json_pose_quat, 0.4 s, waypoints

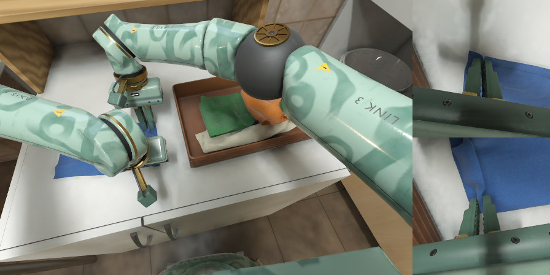R 542 107 16, -27 -1 -96, -2 100 0, 8. L 437 103 16, 29 1 -96, -6 100 0, 5. Base. Head -8 60. Camera 237 -10 440, 49 -7 -87, -14 -99 0
{"right": {"position": [0.542, 0.107, 0.016], "rotation": [0.136, 0.008, -0.991, 0.002], "gripper": 0.008}, "left": {"position": [0.437, 0.103, 0.016], "rotation": [0.149, -0.028, 0.988, 0.003], "gripper": 0.005}, "base": [0.000, 0.000, 0.000], "head": [-0.138, 1.048]}

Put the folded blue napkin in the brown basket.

{"right": {"position": [0.543, 0.108, 0.019], "rotation": [0.138, 0.015, -0.990, 0.003], "gripper": 0.006}, "left": {"position": [0.437, 0.104, 0.021], "rotation": [0.148, -0.026, 0.989, 0.002], "gripper": 0.002}, "base": [0.000, 0.001, -0.001]}
